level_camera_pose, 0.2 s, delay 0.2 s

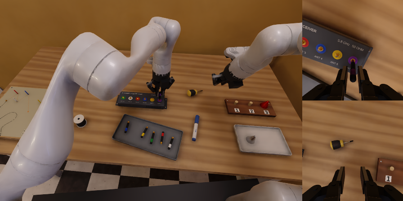R 296 478 470, -3 89 45, 100 0 8, 27. L 42 571 495, 0 100 0, 95 0 30, 18. Camera 670, 0 79 61, 100 0 0
R574619367497589545600500508027 L511643374500600500595500530018

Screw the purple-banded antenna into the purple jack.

L511643374500600500573500568018
